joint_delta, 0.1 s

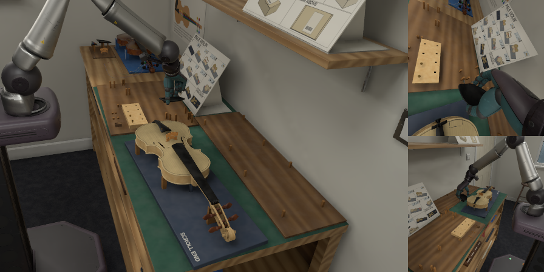R joints 5 33 -4 94 41 45 -89, 570 17 166, -7 -10 -99, 59 80 -12, 50, tips 15 14 125, 24 82 125, 6 76 125, -10 42 56, -22 42 51. Torso joints 708. Base. Camera 150 -1195 775, 37 77 -52, 92 -39 8

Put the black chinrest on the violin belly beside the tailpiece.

R579503501506505544414485t501508500i499495500m500497500r500500500l501499501 B500500500
